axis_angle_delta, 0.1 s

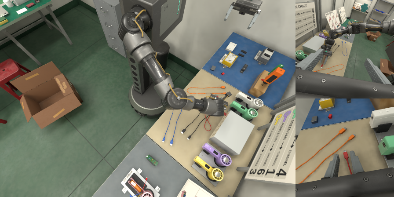R 596 -53 36, -1 78 -63, 100 2 0, 29. L 448 135 423, 7 -92 -39, -100 -9 3, 110. Base. Camera 476 -669 894, -28 35 -89, 81 59 -2

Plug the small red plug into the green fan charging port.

right position: 0.1 1.0 -1.4; rotation: -0.15 -0.86 -0.48 0.1
left position: 0.0 0.0 0.0
base: 0.0 0.0 0.0
